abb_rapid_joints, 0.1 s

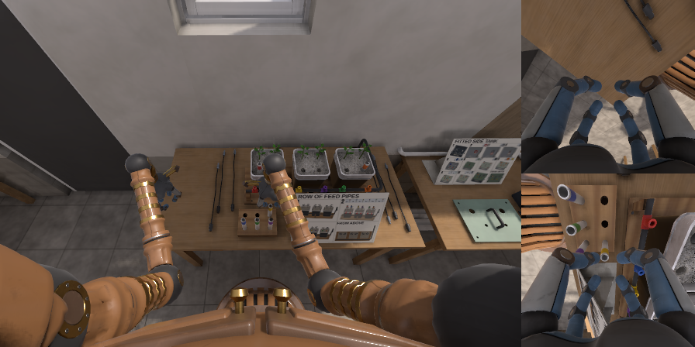R joints -48 7 27 100 -4 -104 64, 545 -46 209, 2 0 -100, 71 -70 1, 50, tips 0 -34 179, 35 0 179, 0 35 179, -34 0 179. L joints 24 7 -2 97 0 -104 67, 548 437 197, 0 0 -100, 0 -100 0, 40, tips 0 30 179, 30 0 179, 0 -30 179, -30 0 179. Torso joints 617. Base. Head 0 57. Camera 104 1 1115, 54 0 -84, 0 -100 0
T_ROB_R: MoveAbsJ [-48.0,6.6,27.4,99.6,-3.6,-104.3,64.4], vmax, fine, tool0;
T_ROB_R: g_MoveTo 49.9;
T_ROB_R: Set_thumb [0.0,-34.4,179.1];
T_ROB_R: Set_index [35.0,0.0,179.1];
T_ROB_R: Set_middle [0.3,35.0,179.1];
T_ROB_R: Set_ring [-34.4,0.0,178.7];
T_ROB_L: MoveAbsJ [24.2,6.8,-1.6,97.1,0.2,-103.8,67.4], vmax, fine, tool0;
T_ROB_L: g_MoveTo 40.3;
T_ROB_L: Set_thumb [0.0,30.4,178.8];
T_ROB_L: Set_index [30.0,0.0,178.9];
T_ROB_L: Set_middle [0.0,-29.5,178.7];
T_ROB_L: Set_ring [-30.0,0.1,178.9];
Set_torso [616.5];
Set_base [0.0,0.0,0.0];
Set_head [0.0,57.2];

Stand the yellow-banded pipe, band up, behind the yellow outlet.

T_ROB_R: MoveAbsJ [-47.9,5.9,27.4,98.1,-2.5,-103.2,65.0], vmax, fine, tool0;
T_ROB_R: g_MoveTo 50.2;
T_ROB_R: Set_thumb [0.0,-34.5,179.1];
T_ROB_R: Set_index [34.7,0.0,179.1];
T_ROB_R: Set_middle [0.3,34.8,179.2];
T_ROB_R: Set_ring [-35.1,0.0,178.9];
T_ROB_L: g_MoveTo 40.8;
T_ROB_L: Set_thumb [0.0,30.6,178.6];
T_ROB_L: Set_index [30.4,0.0,179.0];
T_ROB_L: Set_middle [0.0,-29.7,179.0];
T_ROB_L: Set_ring [-30.4,0.0,179.0];
Set_base [0.0,0.1,0.0];
